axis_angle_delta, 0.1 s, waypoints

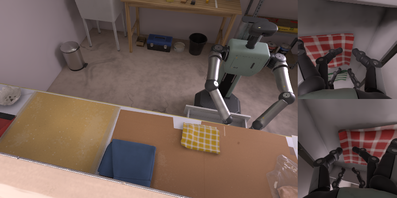R 687 -43 480, 26 17 -95, -96 -1 -26, 25, tips 0 -22 145, 23 103 129, 0 21 147, -23 100 132. L 688 73 482, 26 -17 -95, 97 1 26, 25, tips 0 22 145, 23 -102 129, 0 -20 147, -23 -103 129. Base. Camera 1449 -509 1979, -59 -14 -79, -23 97 1

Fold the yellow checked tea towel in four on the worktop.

right position: -2.3 -0.1 4.5; rotation: 0.34 0.94 0.07 0.9; gripper: 2.4; thumb: 0.0 -0.1 0.0; index: 0.0 -0.1 0.0; middle: 0.0 0.0 0.0; ring: 0.0 0.3 -0.3
left position: -2.3 0.0 4.5; rotation: 0.05 0.99 0.13 0.8; gripper: 2.4; thumb: 0.0 0.0 0.0; index: 0.0 0.0 0.0; middle: 0.0 -0.1 0.0; ring: 0.0 0.1 0.0
base: 0.0 0.0 0.0
